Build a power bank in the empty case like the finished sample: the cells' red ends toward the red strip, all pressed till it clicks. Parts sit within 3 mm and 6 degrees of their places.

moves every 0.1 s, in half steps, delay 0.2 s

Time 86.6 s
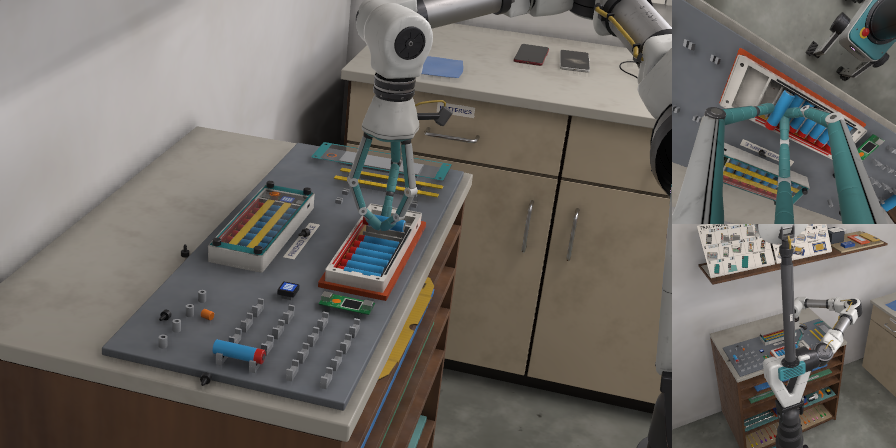C525 R531676621500600500471500404010t500477699i505503699m496503699e608587661

Ri485489492m513489493
R500502497t500511497i488491494m510490495
R500510494501498499500t500509497i490492495m508492496
R500512494t500508498i492493497m507493497
Rt500508498i494494497m506494497
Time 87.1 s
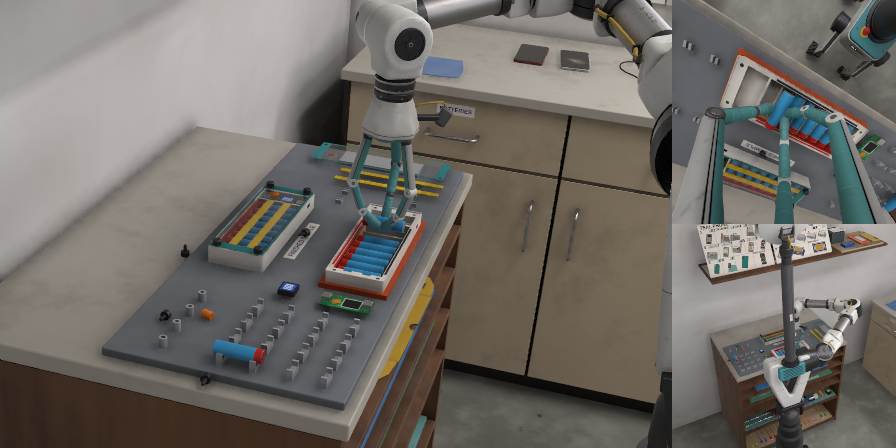C525 R531676621500600500471500404010t500477699i505503698m496503699e608587662

R500502497t500507499m505494498
Ri495495498m505495498
Rm504495498
Rt500507498i496496498
Rt500503499i498498499m502498499
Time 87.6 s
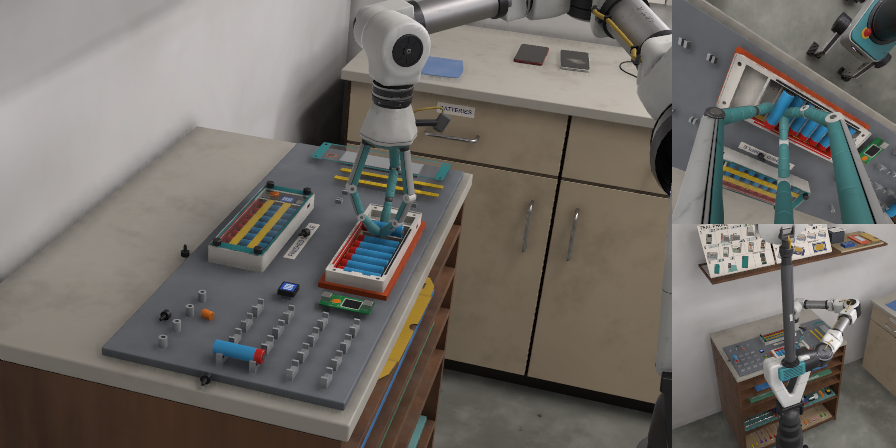C525 R530678621501600500472500404011t500476699i505503699m495503700e607588661

R503496497t500499500i500500499m501500500
R503494497i501500500m499500500
Rt500499500i501501500m498501500
R503488500503500500500t500498500i502501500m497501500
R504482504506500500500t500497500i502501500m497501500
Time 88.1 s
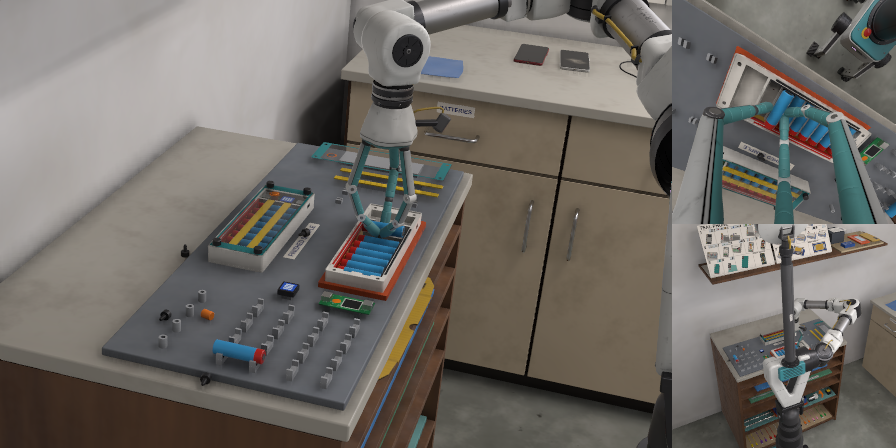C525 R531678621501600500472500404014t500474699i506504699m495504700e607588661

R507478513513500499500t500493500i511506500m490506500
R509482524521500496500t500495500i514508500m486508500
R509492524523500495500t500499500
R505504514t500502500
R504510504t500504500
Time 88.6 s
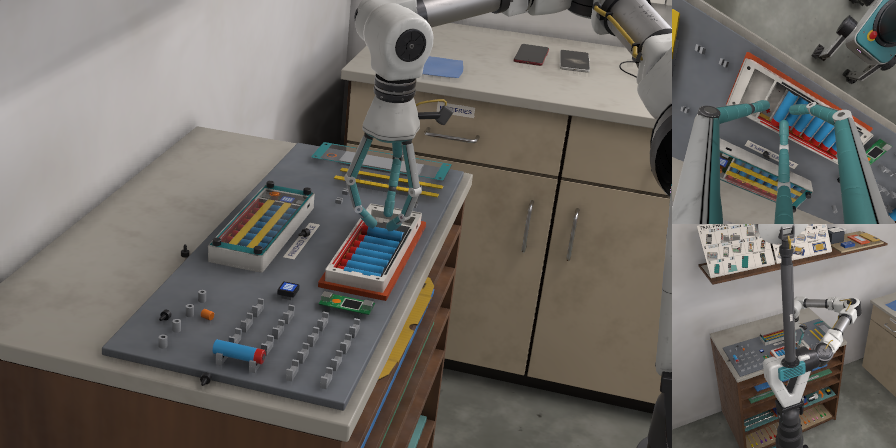C525 R532675624501600507472507404034t500467699i517510699m484509700e607586661

R503514500t500504500
R503514497t500504500
R503516497t500503500i500500501
R501516499501500499500
R503512500i501500501
